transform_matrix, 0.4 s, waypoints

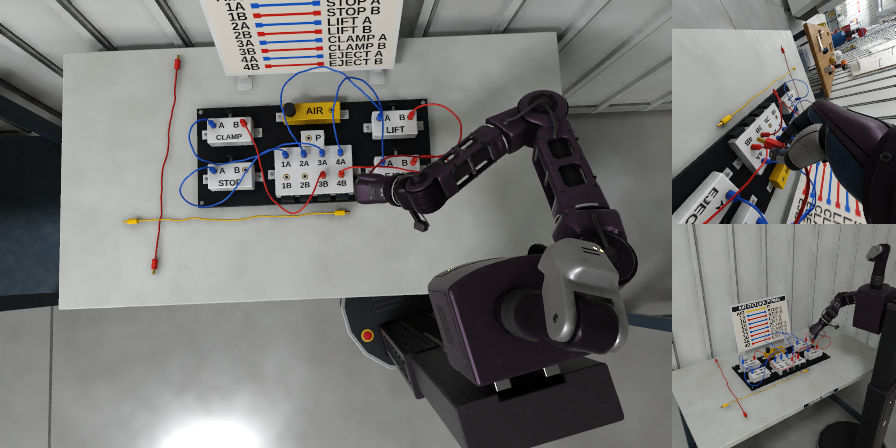R 337 113 1056, 36 -9 -93, 14 99 -4, 2, tips 15 28 104, 13 49 105, 6 37 53, -8 36 47, -18 35 43. Base. Camera 168 228 2113, 11 -2 -99, -27 -96 -1
matrix: -0.922 0.137 0.362 0.337 0.113 0.990 -0.087 0.113 -0.370 -0.040 -0.928 1.056; gripper: 0.002; thumb: 0.015 0.028 0.104; index: 0.013 0.049 0.105; middle: 0.006 0.037 0.053; ring: -0.008 0.036 0.047; little: -0.018 0.035 0.043
base: 0.000 0.000 0.000

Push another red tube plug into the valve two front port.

matrix: -0.733 0.207 0.648 0.408 0.158 0.978 -0.134 0.211 -0.662 0.004 -0.750 1.047; gripper: 0.000; thumb: 0.018 0.052 0.094; index: 0.017 0.027 0.094; ring: -0.009 0.035 0.047; little: -0.018 0.034 0.043
